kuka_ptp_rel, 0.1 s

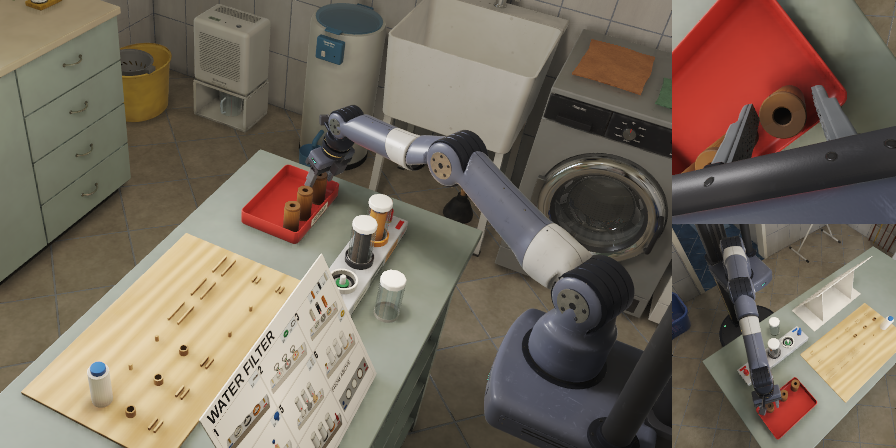R joints 25 82 19 0 60 0, 746 -314 71, 30 -13 -95, -41 -91 0, 55. Torso joints 592. Base. Camera 151 1101 1198, 27 -72 -64, -90 -43 10

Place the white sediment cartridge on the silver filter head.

GRIP(56.3)
